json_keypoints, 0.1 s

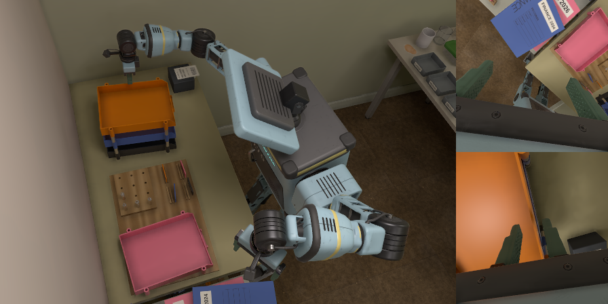R 415 -650 258, 5 -3 -100, -20 -98 2, 32. L 358 371 569, 1 -1 -100, 45 -89 1, 110. Base. Camera 649 627 1611, -29 -47 -83, -91 42 8
{"right": {"points": [408.4, -646.0, 377.7, 420.0, -624.3, 257.4, 409.5, -674.7, 258.3]}, "left": {"points": [356.8, 371.6, 689.1, 386.8, 313.0, 569.5, 328.2, 429.0, 568.6]}, "base": [0.0, 0.0, 0.000]}

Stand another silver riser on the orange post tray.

{"right": {"points": [423.3, -606.5, 397.3, 436.3, -585.2, 277.1, 424.9, -635.5, 278.0]}, "left": {"points": [357.2, 371.8, 688.7, 387.2, 313.2, 569.2, 328.5, 429.2, 568.2]}, "base": [0.0, 0.1, 0.000]}
